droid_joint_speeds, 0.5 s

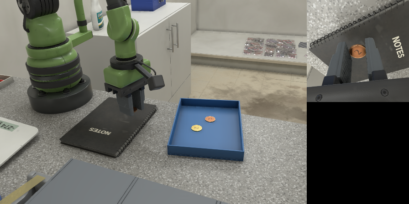R joints 13 49 117 -5 17 1, 274 -65 61, -1 0 -100, -30 -95 1, 23. Camera 573 -547 387, -39 78 -49, 91 41 -7

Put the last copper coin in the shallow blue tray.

[-0.14, 0.50, -1.40, -0.28, 1.03, -0.13, 0.81]
